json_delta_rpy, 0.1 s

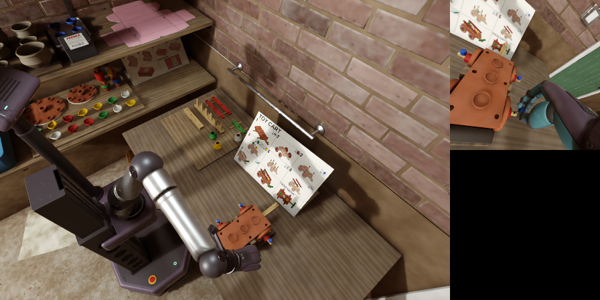R 333 -504 949, 3 -2 -100, 96 -28 3, 4, tips 15 37 124, 25 55 126, 7 57 125, -10 43 56, -22 42 51. Base. Camera 169 -610 1865, 34 48 -81, 81 -58 -1

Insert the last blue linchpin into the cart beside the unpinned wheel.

{"arm": {"position": {"x": 0.1, "y": 0.3, "z": -3.9}, "rotation": {"roll": 0.0, "pitch": 0.3, "yaw": 0.0}, "grip": 0.00}}
